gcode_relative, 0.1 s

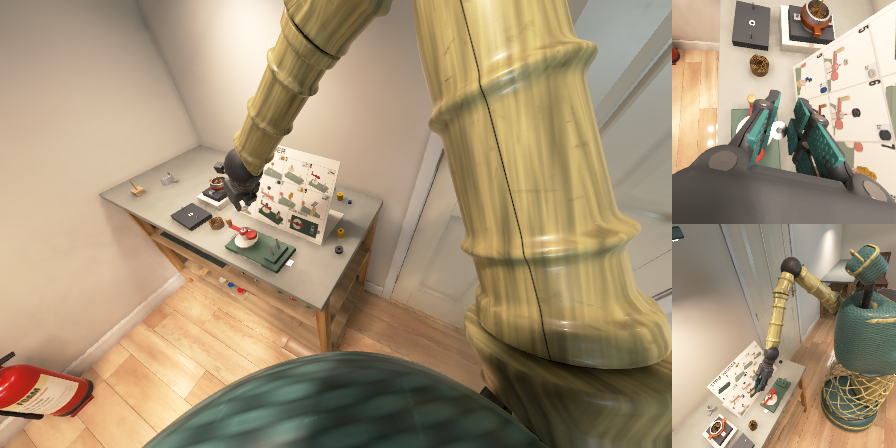R 746 177 171, 51 32 -80, 55 -83 2, 21. Base. Camera 129 -14 635, 69 -14 -71, -20 -98 0

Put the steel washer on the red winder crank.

G91 G1 X-7.6 Y7.0 Z-13.3 A0.0 B0.0 C0.0 S10.9
